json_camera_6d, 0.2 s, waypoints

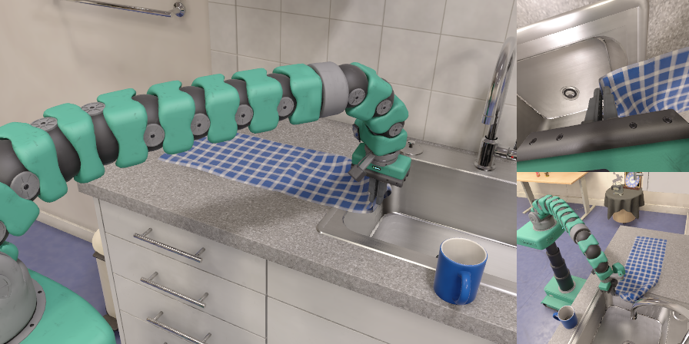R 257 54 1193, 6 72 69, -86 -31 41, 4. Camera 713, -1 -86 -51
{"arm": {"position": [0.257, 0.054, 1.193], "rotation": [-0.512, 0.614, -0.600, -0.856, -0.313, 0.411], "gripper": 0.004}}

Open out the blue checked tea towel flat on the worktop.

{"arm": {"position": [0.251, 0.082, 1.186], "rotation": [-0.526, 0.558, -0.642, -0.851, -0.349, 0.393], "gripper": 0.001}}
